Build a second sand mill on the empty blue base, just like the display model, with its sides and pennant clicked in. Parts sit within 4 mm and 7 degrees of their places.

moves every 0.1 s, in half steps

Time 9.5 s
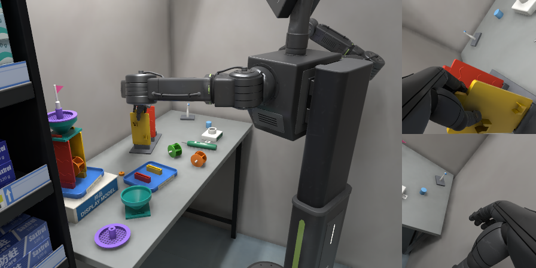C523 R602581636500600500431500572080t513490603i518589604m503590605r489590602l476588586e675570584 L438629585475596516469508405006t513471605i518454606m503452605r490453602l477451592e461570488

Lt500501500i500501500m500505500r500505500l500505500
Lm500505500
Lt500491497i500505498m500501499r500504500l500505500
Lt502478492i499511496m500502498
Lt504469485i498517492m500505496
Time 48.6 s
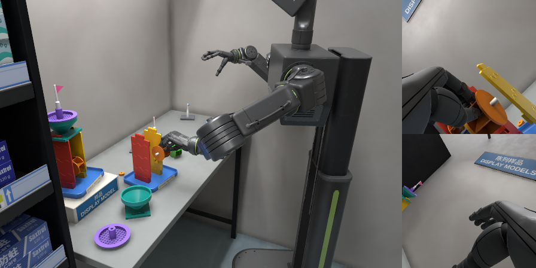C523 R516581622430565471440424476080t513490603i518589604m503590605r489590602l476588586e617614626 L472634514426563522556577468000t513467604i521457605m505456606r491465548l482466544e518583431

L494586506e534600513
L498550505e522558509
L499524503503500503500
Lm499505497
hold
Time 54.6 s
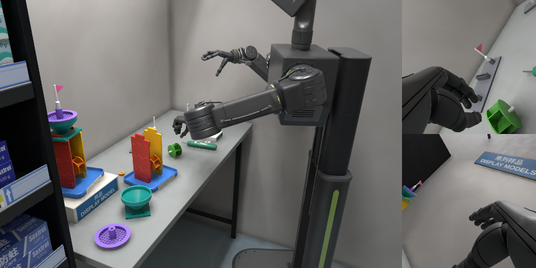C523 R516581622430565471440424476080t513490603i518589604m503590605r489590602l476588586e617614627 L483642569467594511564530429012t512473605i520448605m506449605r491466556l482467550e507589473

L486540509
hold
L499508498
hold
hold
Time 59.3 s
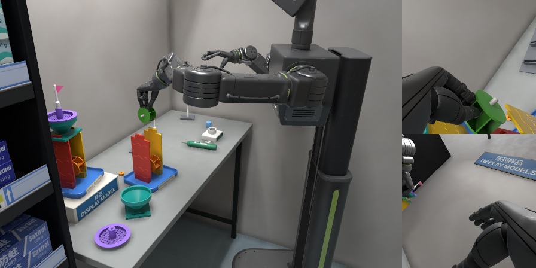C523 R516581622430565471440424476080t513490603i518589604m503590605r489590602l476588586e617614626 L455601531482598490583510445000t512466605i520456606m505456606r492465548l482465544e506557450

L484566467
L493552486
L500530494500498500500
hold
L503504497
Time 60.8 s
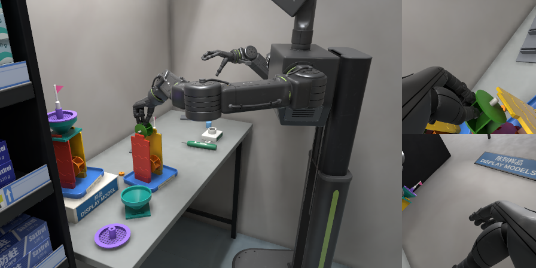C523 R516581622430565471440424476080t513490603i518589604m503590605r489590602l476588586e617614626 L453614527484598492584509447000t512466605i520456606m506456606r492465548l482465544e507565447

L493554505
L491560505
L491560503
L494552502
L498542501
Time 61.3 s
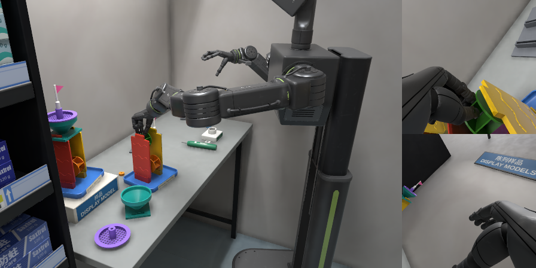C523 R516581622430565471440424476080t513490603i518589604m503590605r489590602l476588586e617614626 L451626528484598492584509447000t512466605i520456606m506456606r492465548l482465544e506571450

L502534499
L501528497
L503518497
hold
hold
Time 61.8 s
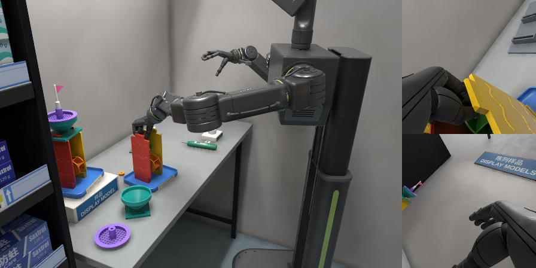C523 R516581622430565471440424476080t513490603i518589604m503590605r489590602l476588586e617614626 L451631528484598492584509447000t512466605i520456606m506456606r492465548l482465544e507574451

L501502497
hold
hold
Lt500495498i499502499m500503498
Lt501500500i500499500m500501500
Lt500501500m500499500
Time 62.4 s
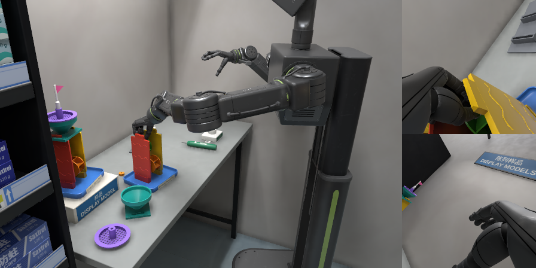C523 R516581622430565471440424476080t513490603i518589604m503590605r489590602l476588586e617614626 L451631528484598492584509447000t512467605i520455606m506456606r492465548l482465544e507574451

Lt500501500i500498500m500498500
Lt500502500i500498500m500497500
Lt500503500i500497500m500497500
Lt500506500i500494500m500494500r500501502l500500501
Lt500504499r500501504l500500503
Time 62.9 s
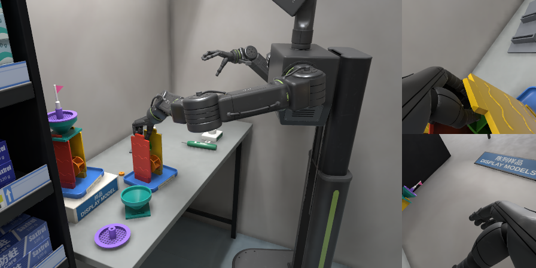C523 R516581622430565471440424476080t513490603i518589604m503590605r489590602l476588586e617614626 L451631528484598491584509447007t512471605i520451606m506451606r492465549l482465544e507574451

Lr500501503l500502506
Li500499500l500501505
Lm500500499r500500502l500501504
Ll500501504
Lr500500502l500501504
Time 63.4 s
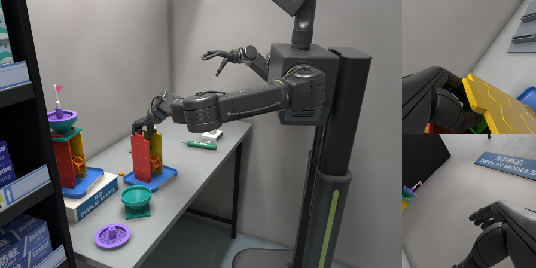C523 R516581622430565471440424476080t513490603i518589604m503590605r489590602l476588586e617614626 L451631528484598492584509447013t512473604i520448606m506448605r492466553l482467550e507574451

Lr500500502
Ll500500502
Ll500500501
hold
Ll500499500
L503496497l500499499
L504484499
L506470500
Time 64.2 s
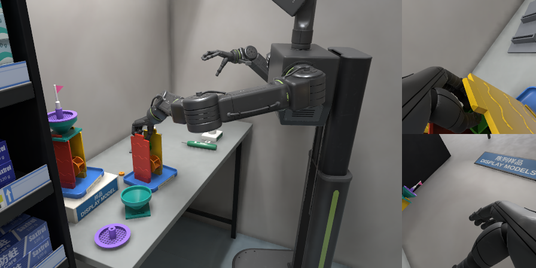C523 R516581622430565471440424476080t513490603i518589604m503590605r489590602l476588586e617614626 L451631528484598492584509447013t512473604i520448606m506448605r492466555l482467552e507574451

L509460501l500500499
L511454502e499474496
L511450502l500500499e497470499
L510446503l500500499e497468499
L510450503e499468496
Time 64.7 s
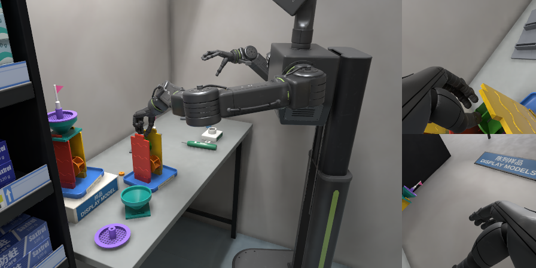C523 R516581622430565471440424476080t513490603i518589604m503590605r489590602l476588586e617614626 L452622529484598492584509447013t512473604i520448606m506448605r492466555l482467551e506569450

L509454501
L506468500
hold
hold
hold
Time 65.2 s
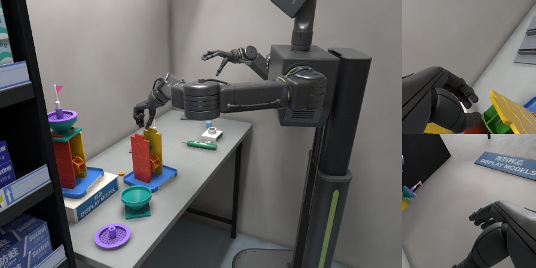C523 R516581622430565471440424476080t513490603i518589604m503590605r489590602l476588586e617614627 L453616529484598492584509447013t512473604i520448606m506448605r492466555l482467551e506565450

hold
Lt500502501i500497500
Lt500515503i501482501m500490502r500500503
Lt498535499i500466497m500470500r498493525l500500513
Lt500546490i498455489m498454493r495464541l497483533
Lt501542483i498462485m498454485r495432530l493447532
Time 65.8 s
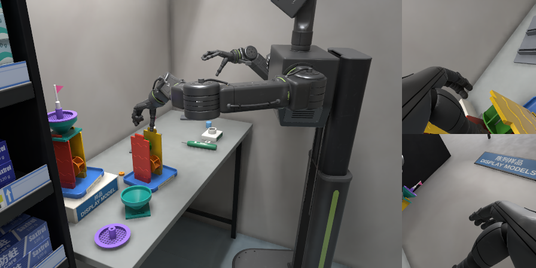C523 R516581622430565471440424476080t513490603i518589604m503590605r489590602l476588586e617614627 L453616529484598492584509447075t511505605i520415603m506420605r490459582l482466567e506565450

Lt501526485i497478489r498437510l492430505
Li499489492m499487492r502462494l493447487
Li499495496m499495496r503486494l499476483
Lt500502497r502491494
L506480498t500496504i500505504m500505504r501501502l503502503
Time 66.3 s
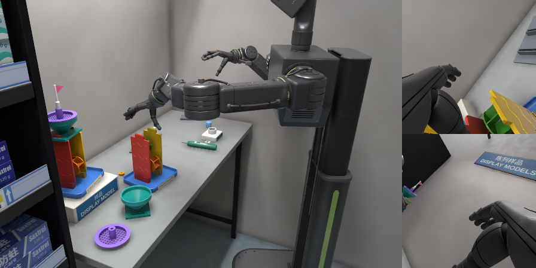C523 R516581622430565471440424476080t513490603i518589604m503590605r489590602l476588586e617614627 L453616529484598492584509447081t512531589i518390590m503390591r489393590l474396571e506565450

L511448494502498499500t500496504i500505504m500505504r500503503
L516430473503494497500t500496504i500505504m500505504
L516434437504490494500t500497502i500503502m500503502
L512468402504486492500
L505508379505486492500t500499500e542504410
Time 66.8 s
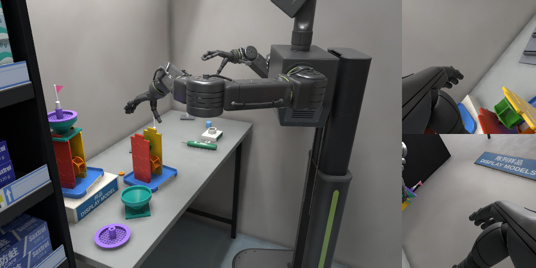C523 R516581622430565471440424476080t513490603i518589604m503590605r489590602l476588586e617614627 L455606522487599493587508451081t513526594i518397595m503396596r489396593l476400575e509561442

L499544368505484492500t500494503i500505503m500503501e547520411
L497564367505484492500t500499500i500499500m500501500e550524416
L495572368505484492500t500495503i500502501m500502501
L496572370505486492500t500502499i500498499m500498500
L495580374505486492500t500501500i500501501m500499500
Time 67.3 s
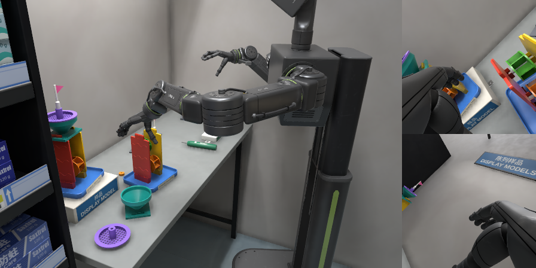C523 R516581622430565471440424476080t513490603i518589604m503590605r489590602l476588586e617614626 L454617496493600496592505461081t513522596i518399596m503398597r489396593l476400575e519566425

L496590382505484492500t500496502i500503502m500501501
L496604401504484492500t500502499i500499499m500499500
L497616427504486494500e519540487
L500612453504488494500m500499499
L501596474
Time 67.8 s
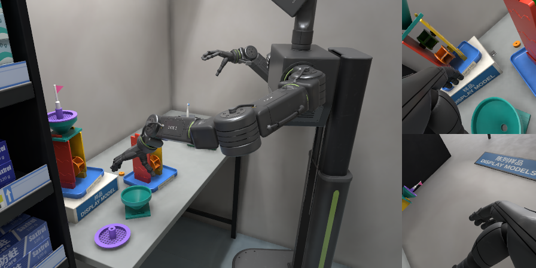C523 R516580621430565471440424476080t513490603i518589604m503590605r489590602l476588586e617614626 L453638477499600500595501470081t513524595i518397595m503396597r489396593l476400575e526574418

L502566487
L502536495
hold
hold
hold
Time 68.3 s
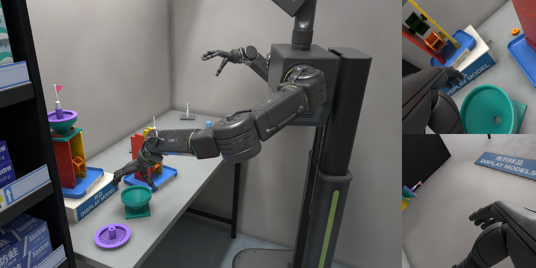C523 R516581622430565471440424476080t513490603i518589604m503590605r489590602l476588586e617614626 L453647476500600500596500472081t513525595i518397595m503396596r489396593l476400575e526577419

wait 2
L503520501500498500500
L503540501
L503554501
L502550499
L502536499
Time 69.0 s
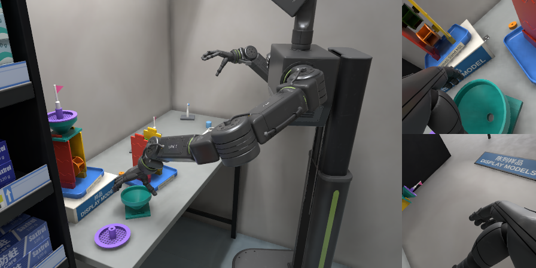C523 R516581622430565471440424476080t513490603i518589604m503590605r489590602l476588586e617614626 L453654476500600500596500473081t513525595i518397595m503396596r489396593l476400575e526581421

hold
hold
Lt500497502i500502502m500502502r500503502l500502502
Lt500495503i500504503m500505503r500505504l501504504
Li500505503m500505503
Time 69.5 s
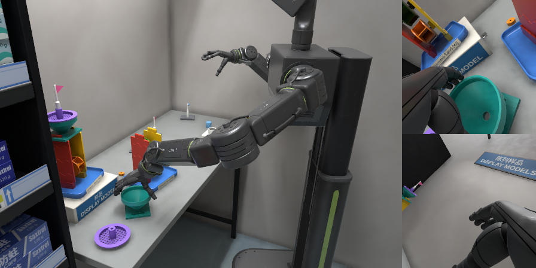C523 R516581622430565471440424476080t513490603i518589604m503590605r489590602l476588586e617614626 L453657476500600500596500473081t512522596i518399597m503398598r489398595l476401577e525582421

Lt500497502i500506504m500505504r500505503l500504504
Lm500504503r500506503l500505504
Lt500499501i500504503m500505503r500506503
Lt500498501i500506503m500506503r500505503l500504503
Lt500497502i500501501m500505503r500504502l500504503
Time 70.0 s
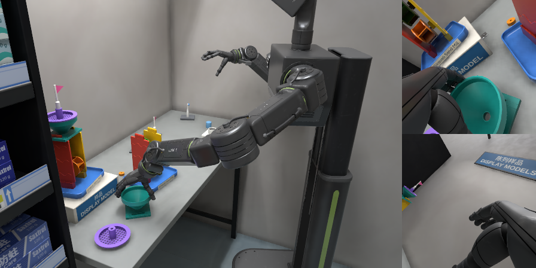C523 R516581622430565471440424476080t513490603i518589604m503590605r489590602l476588586e617614626 L453656476500600500596500473081t512519599i518405601m503406603r490407600l476408583e525582421

Lt500498501m500505502r500504502l500505503
Lt500499500i500503501m500501500r500505501l500505503
Lt500494502i500507503m500501500
Lt500489503i500510503m500503500
L502498499t500486504i500510503m500505501
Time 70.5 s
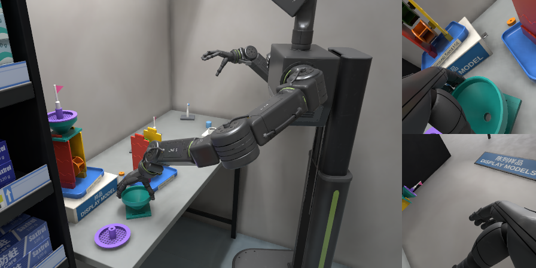C523 R516581622430565471440424476080t513490603i518589604m503590605r489590602l476588586e617614626 L453656476500600500596500473081t513516600i518406602m503407604r489412602l476414587e526582421

L502490499m500506501r500504501
L502480499t498490503
L502470499t498491502i500511503m500507501r500505501
L502468499
L503476501
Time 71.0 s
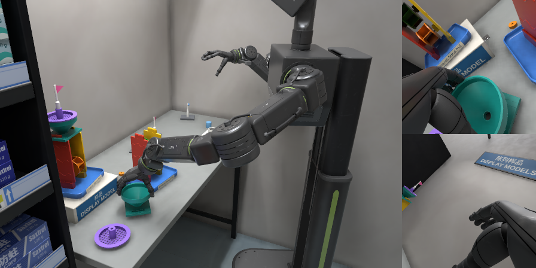C523 R516581622430565471440424476080t513490603i518589604m503590605r489590602l476588586e617614626 L453653476500600500596500473081t514515601i518407602m503407604r489412602l476414587e526581420

hold
Lt497491502r501504501
hold
hold
L502466499500504500500
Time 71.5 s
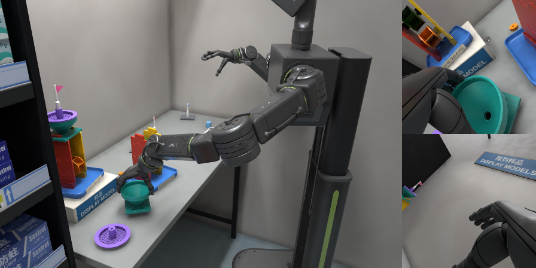C523 R516581622430565471440424476080t513490603i518589604m503590605r489590602l476588586e617614626 L453651476500600500596500473081t513515601i518407602m503407604r490412602l476414587e526580420

L502432499500508500500t496491502r501505501e505462485
L501396497500518500500e506442481
L502374499498526501500
L502362499498532501500
L501356502500534500500
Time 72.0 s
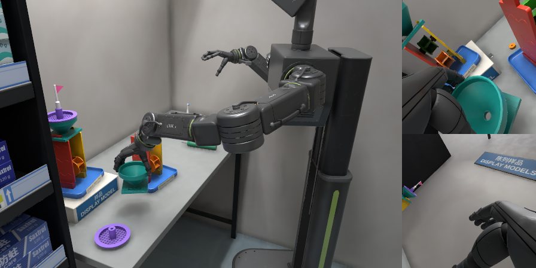C523 R516581622430565471440424476080t513490603i518589604m503590605r489590602l476588586e617614626 L453630476499600499591500459081t512515601i518407602m503407604r490412602l476414587e528570417

L501356504500534500500
L502358510500536500500
L503360525500536500500t498492501m501507501e494450506
L503368544500536500500e481450519
L506394575500534500500
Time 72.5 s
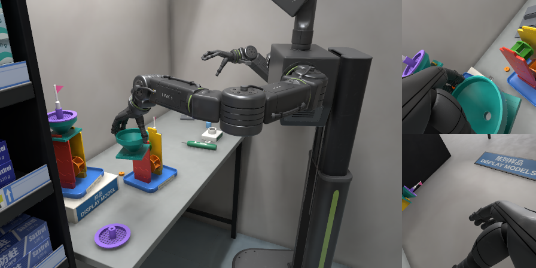C523 R516581621430565471440424476080t513490603i518589604m503590605r489590602l476588586e617614626 L453602480499600499578500438081t512515601i518408602m504407604r490412602l476414587e528560416

L507426602500534500500
L507458625500534500500
L506480636500536500500
L508494640500536500500e437496584
L510502639500534500500e441496589
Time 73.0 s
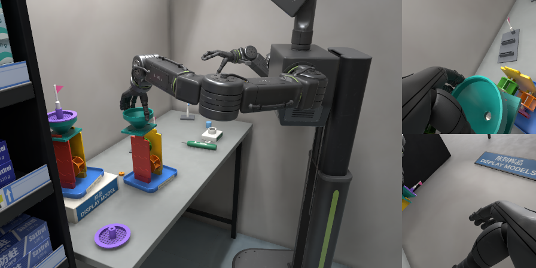C523 R516581622430565471440424476080t513490603i518589604m503590605r489590602l476588586e617614627 L454595506499600499561499421081t512515600i518408602m504407604r490412602l476414587e517557429

L509516631500532500500e447500589
L510532616500528500500e455514582
L506542583500522500500
L505546549t499493502i499510503m499507501r500505501
L503534520501506502500
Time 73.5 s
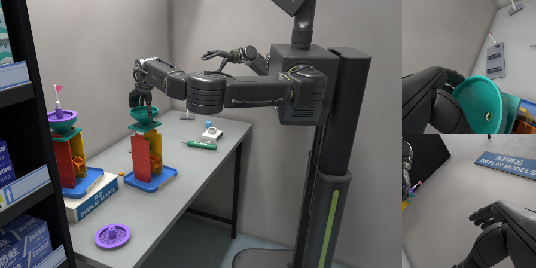C523 R516581622430565471440424476080t513490603i518589604m503590605r489590602l476588586e617614626 L455602525500600498547498412081t513515600i518408602m504408604r490412602l476414587e509559444

hold
hold
hold
hold
L502508499
L502516499502500499500
